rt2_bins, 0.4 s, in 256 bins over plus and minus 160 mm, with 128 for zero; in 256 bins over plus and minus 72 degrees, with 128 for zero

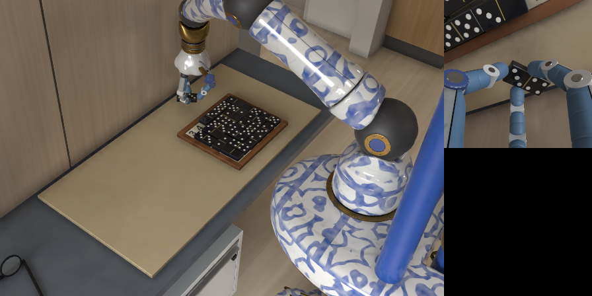R 609 -123 62, 3 -2 -100, 81 59 1, 27, tips 0 -21 146, 19 10 146, -19 9 147. Base. Camera -147 835 995, 41 -61 -68, -80 -60 5

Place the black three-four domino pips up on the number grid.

0 112 149 130 125 121 59 234 128 128 128 128 128 128 128 128 128 128 128 128
